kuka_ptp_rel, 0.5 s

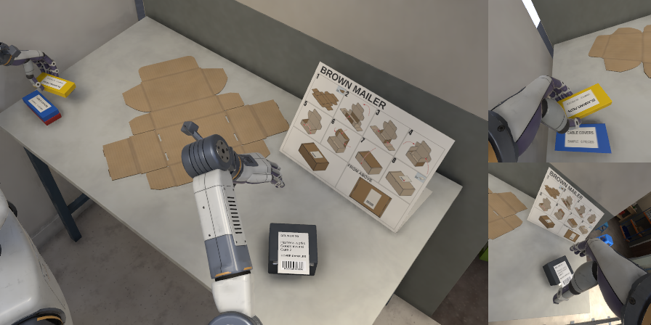R joints 103 31 -71 97 -110 98 -119, 580 -102 293, 0 0 -100, 100 0 0, 96, tips 15 -12 123, 21 106 124, 4 106 125, -13 107 122, -28 104 102. L joints 69 112 -81 82 123 -45 -5, 359 710 96, 17 -30 -94, -86 -51 0, 49, tips 15 -14 124, 21 -78 125, 4 -78 125, -12 -78 122, -27 -77 109. Torso joints 579. Base. Camera 206 -643 1219, 34 51 -79, 83 -55 0

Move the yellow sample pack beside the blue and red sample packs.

L: PTP_REL {A1 6.71, A2 0.71, A3 -4.04, A4 -6.97, A5 8.84, A6 -14.87, A7 -23.98}
L: GRIP(34.5)
